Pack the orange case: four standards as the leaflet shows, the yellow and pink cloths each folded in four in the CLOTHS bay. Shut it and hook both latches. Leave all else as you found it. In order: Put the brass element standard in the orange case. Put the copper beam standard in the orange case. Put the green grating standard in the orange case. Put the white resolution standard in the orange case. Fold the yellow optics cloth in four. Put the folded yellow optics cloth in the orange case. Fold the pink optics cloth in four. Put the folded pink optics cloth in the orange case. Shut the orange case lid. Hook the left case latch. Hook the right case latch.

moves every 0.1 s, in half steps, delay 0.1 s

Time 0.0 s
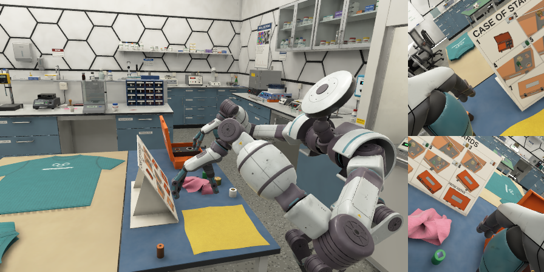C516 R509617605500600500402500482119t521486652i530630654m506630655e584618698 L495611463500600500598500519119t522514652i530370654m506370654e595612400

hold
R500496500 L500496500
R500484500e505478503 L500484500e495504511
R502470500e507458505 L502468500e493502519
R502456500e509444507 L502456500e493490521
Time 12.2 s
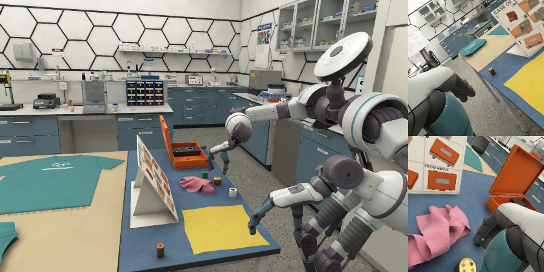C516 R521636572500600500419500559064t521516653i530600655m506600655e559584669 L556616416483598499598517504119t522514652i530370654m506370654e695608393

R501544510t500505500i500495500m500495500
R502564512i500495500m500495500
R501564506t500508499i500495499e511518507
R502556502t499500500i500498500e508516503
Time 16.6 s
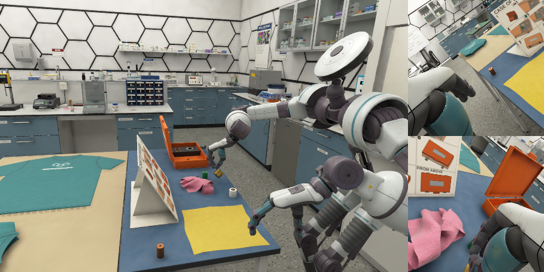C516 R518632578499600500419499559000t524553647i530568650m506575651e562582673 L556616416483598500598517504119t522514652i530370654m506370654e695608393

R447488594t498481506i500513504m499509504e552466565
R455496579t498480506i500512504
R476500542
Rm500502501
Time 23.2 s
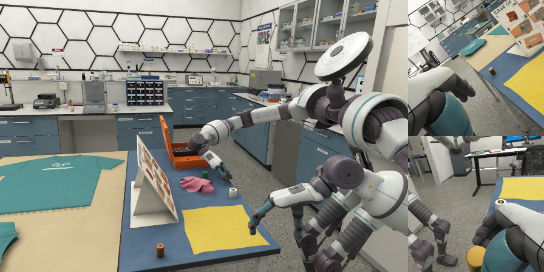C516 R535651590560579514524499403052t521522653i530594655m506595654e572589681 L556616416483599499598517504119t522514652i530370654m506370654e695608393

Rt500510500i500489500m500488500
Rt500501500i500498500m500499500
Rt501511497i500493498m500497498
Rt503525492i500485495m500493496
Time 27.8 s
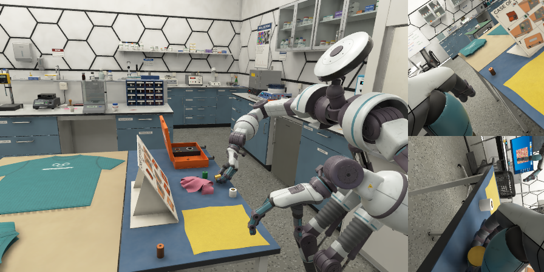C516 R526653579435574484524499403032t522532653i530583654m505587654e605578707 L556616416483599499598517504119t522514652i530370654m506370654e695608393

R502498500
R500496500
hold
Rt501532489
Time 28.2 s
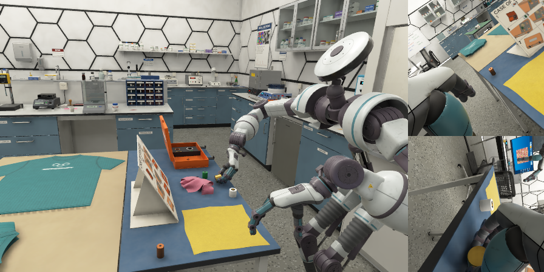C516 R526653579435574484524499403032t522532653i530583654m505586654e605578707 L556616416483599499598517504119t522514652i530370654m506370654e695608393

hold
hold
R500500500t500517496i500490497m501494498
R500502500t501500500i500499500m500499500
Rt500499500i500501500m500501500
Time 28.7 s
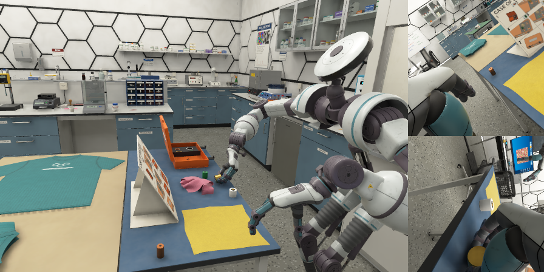C516 R526653579435574484524499403033t522531653i530583654m505587654e605578707 L556616416483599499598517504119t522514652i530370654m506370654e695608393

hold
Rt499500500i500501500m500501500
Ri500501500m500501500
Rt499496500i500505500m500505500
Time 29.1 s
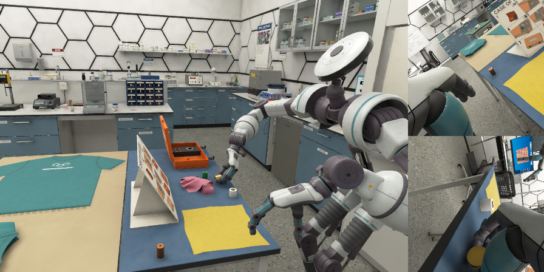C516 R526653579435574484524499403037t522529653i530585654m505588654e605578707 L556616416483599499598517504119t522514652i530370654m506370654e695608393

Rt499492500i500510500m500508500
Rt499487499i499515500m500510500
Rt500491500i500510500m501508500
Ri500504500m501504500
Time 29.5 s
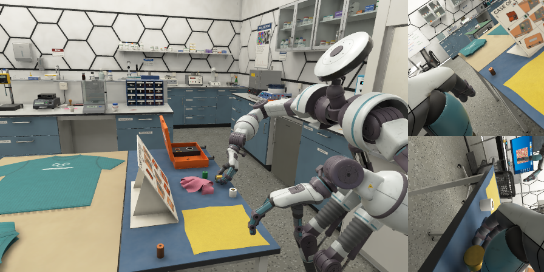C516 R526653579435574484524499403059t521518653i530598654m505598655e605578707 L556616416483599499598517504119t522514652i530370654m506370654e695608393

hold
R498498500501500496500t500501500m500499500
R498496498504500487500t500501500
R494494499505500479500
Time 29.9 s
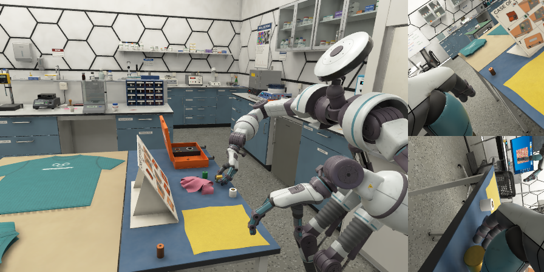C516 R526653579436575484524499403063t521516653i530599654m506600655e605578707 L556616416483599499598517504119t522514652i530370654m506370654e695608393

R494492499506500471500
R492492499507500467500
R492490497509500462500
R490492497509500462500
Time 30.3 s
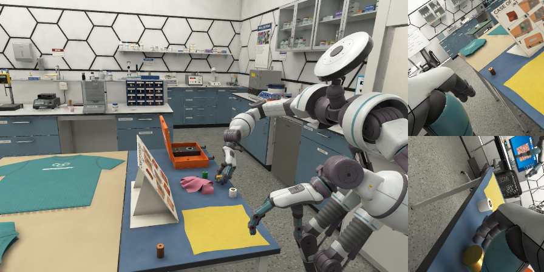C516 R526652579451586487524500403062t521517653i530599654m506599655e599578705 L556616416483599499598517504119t522514652i530370654m506370654e695608393

R490492497509500462500
R492494497509500462500
R492494497509500462500
R490494497509500462500
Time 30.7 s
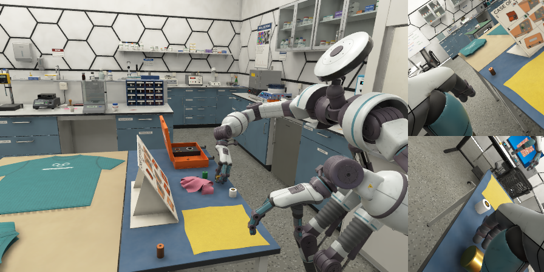C516 R525650579478597494524499403062t521517653i530599654m506599655e588582697 L556616416483599499598517504119t522514652i530370654m506370654e695608393

R490496497511500462500e448508463
R492498497511502462500
R491500495509502462500
R491500495509500462500
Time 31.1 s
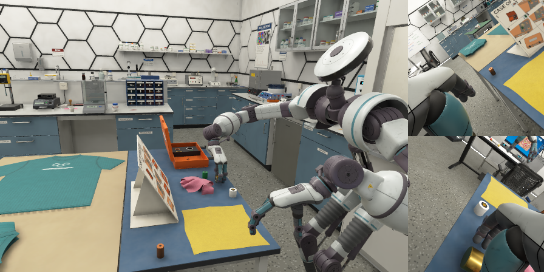C516 R524650579504600501524500403062t521517653i530599654m506599655e578584689 L556616416483599499598517504119t522514652i530370654m506370654e695608393

R490500497509500464500
R490502497509500464500
R492502497509500462500
R492504497511500462500
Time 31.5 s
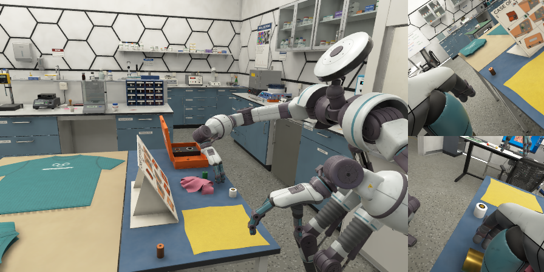C516 R524650578530595506524499403062t521517653i530599654m506599655e570588680 L556616416483599499598517504119t522514652i530370654m506370654e695608393

R492504497511500464500e459508451
R492504497509500466500
R493504497506500471500
R496504499505500479500
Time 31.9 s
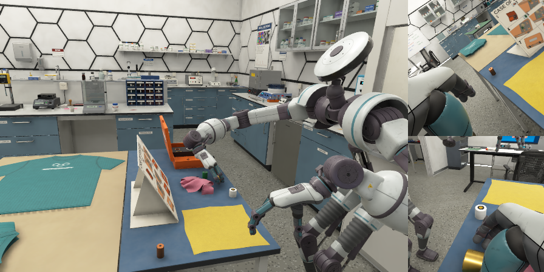C516 R523650578552584513524500403062t521517653i530599654m506599655e563590671 L556616416483599499598517504119t522514652i530370654m506370654e695608393

R498504500504500485500
R498500500503500492500
hold
R500500500
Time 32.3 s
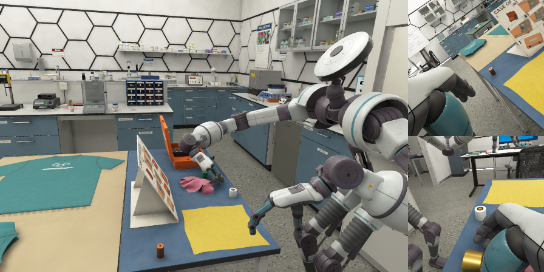C516 R523650578560579514524500403062t521517653i530599654m506599655e561591668 L556616416483599499598517504119t522514652i530370654m506370654e695608393

hold
hold
R502502502
R503506504
R503508504
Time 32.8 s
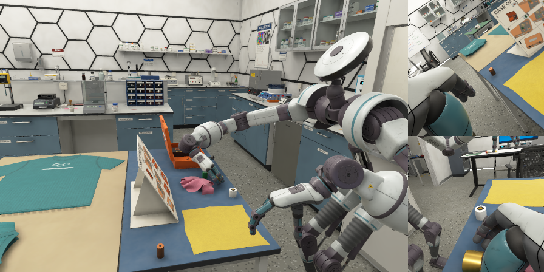C516 R523650578560579515524500403062t521517653i530599654m506599655e562591668 L556616416483599499598517504119t522514652i530370654m506370654e695608393

R500508502
R500506500
R500506500
R500500500
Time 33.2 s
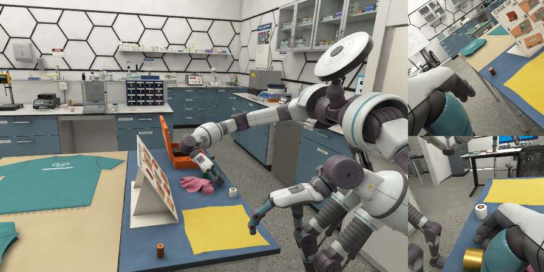C516 R523652578560579514524500403062t521517653i530599654m506599654e562592668 L556616416483598499598517504119t522514652i530370654m506370654e695608393

Rm499501500
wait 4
Rt500503500i500497500m500497500
R498498500t500507500i500493500m500494500
Rt500510500i500491500m500490500
Rt500511500i500490500m500489500
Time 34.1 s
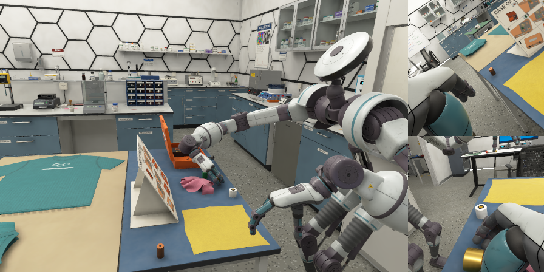C516 R523651578560579514524500403056t521520653i530596654m506597654e562592668 L556616416483599499598517504119t522514652i530370654m506370654e695608393

Rt500510500i500489500m500489500
Rt500501500i500496500m500496500
Ri500501500m501500500
Rt501513497i500494498m500497498
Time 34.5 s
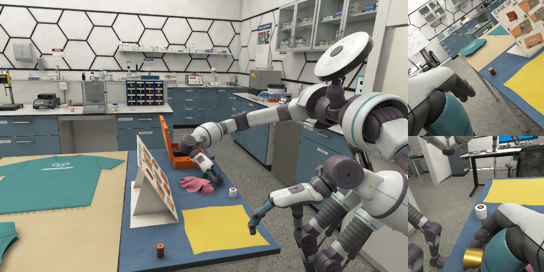C516 R523651578560579514524500403039t521527654i530586655m506586655e562592668 L556616416483599499598517504119t522514652i530370654m506370654e695608393

Rt502527493i500484496m500492497
Rt503535489i499478493m500488496
hold
Rt503534489i499477493m501487496
Rt504534489
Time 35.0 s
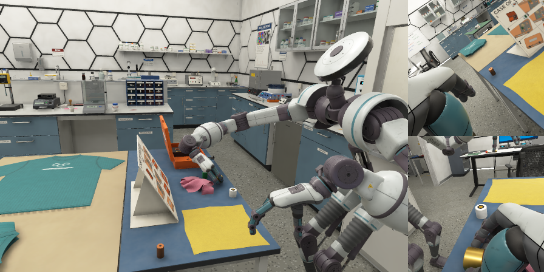C516 R523651578560579514524500403034t521530653i529585654m505586654e562592668 L556616416483599499598517504119t522514652i530370654m506370654e695608393

hold
R502498500
R502492500501500504500
R504486499499500508500
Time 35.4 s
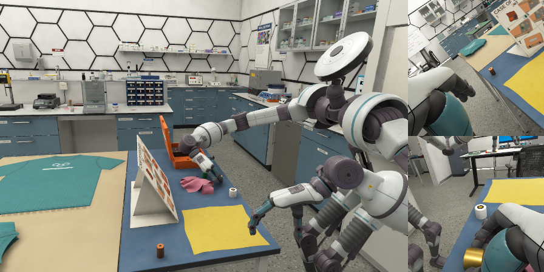C516 R523651578560579515524500403034t521530653i529584654m506585654e562592668 L556616416483599499598517504119t522514652i530370654m506370654e695608393

R502482502496500515500
R504482501493500521500
R506482501492500529500
R508484501493500535500
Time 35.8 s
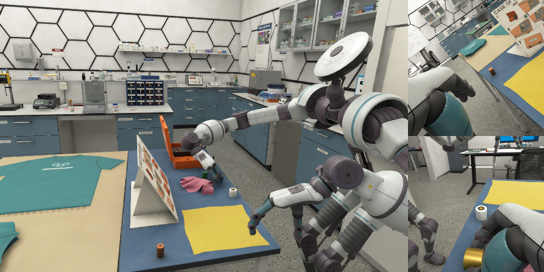C516 R523649578552584513524500403034t521530653i529584654m506585654e564590672 L556616416483599500598517504119t522514652i530370654m506370654e695608393

R508488503491500538500
R508490503491500538500e539478549
R508492503491500538500e539476547
R508492503491500538500
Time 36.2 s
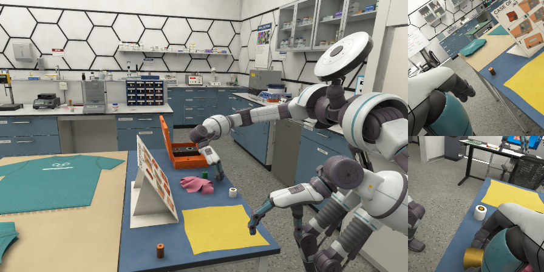C516 R524647579529595508524500403034t521530653i529584654m506585654e571586682 L556616416483598500598517504119t522514652i530370654m506370654e695608393

R510494503489500536500
R510496503489500536500
R508498503491500538500
R508498503491500538500
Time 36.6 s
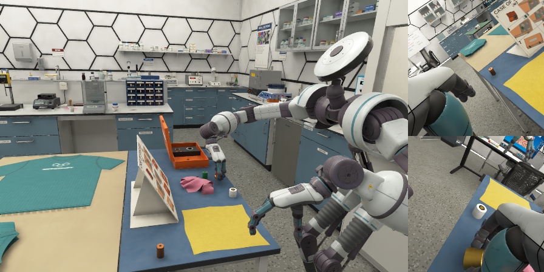C516 R525647579500600500524500403034t521530653i529584654m506585654e582582693 L556616416483598500598517504119t522514652i530370654m506370654e695608393

R508498501491500538500
R510500503491500538500
R508502503491500538500
R508504503491500538500
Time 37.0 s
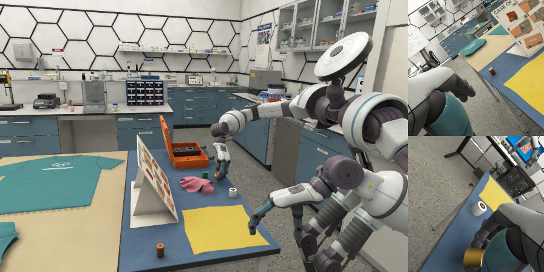C516 R525647579477597495524500403034t522530653i529584654m506585654e589580698 L556616416483598500598517504119t522514652i530370654m506370654e695608393

R508504503489498538500
R508504503489498538500
R508508503491500538500
R508510501491500536500
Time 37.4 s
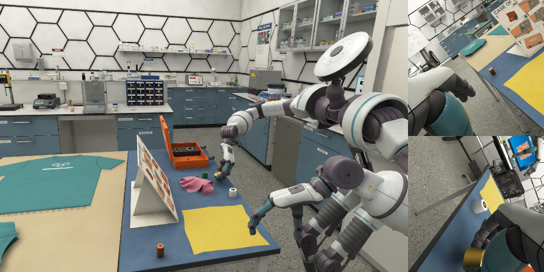C516 R525648579452587488524500403034t522530653i529584654m506585654e599578705 L556616416483598500598517504119t522514652i530370654m506370654e695608393

R508510501492500531500
R504512501493500525500
R504512499497500519500
R502512502498500512500
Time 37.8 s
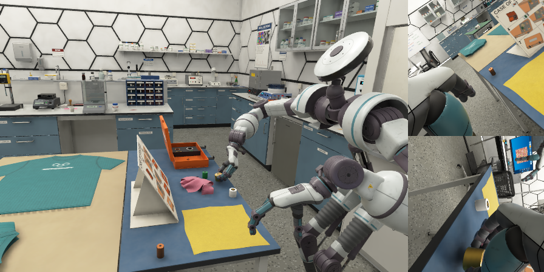C516 R526650579433572483524499403034t522530653i529584654m506585654e606578708 L556616416483598500598517504119t522514652i530370654m506370654e695608393

R502506502
hold
hold
R502500500
R500504500
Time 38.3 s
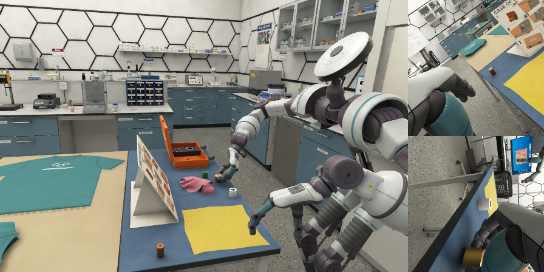C516 R526651579430570483524500403034t522530653i529584654m506585654e607579708 L556616416483599499598517504119t522514652i530370654m506370654e695608393

R500506500
R500508500
R502508500
R502508500e496498499
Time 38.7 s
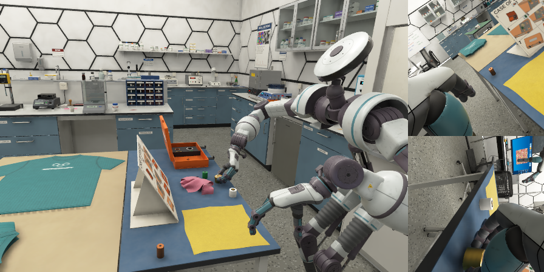C516 R526652579431570483524500403034t522530653i529584654m506585654e607579708 L556616416483599499598517504119t522514652i530370654m506370654e695608393

R500498500
hold
hold
R500498500
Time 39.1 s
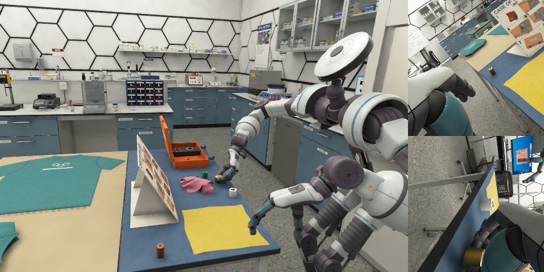C516 R526653579430570483524500403034t522530653i529584654m506585654e606579708 L556616416483599499598517504119t522514652i530370654m506370654e695608393

hold
hold
R500500500t501522495i500487497m500493498
R500502500t500504500i500498500m500499500
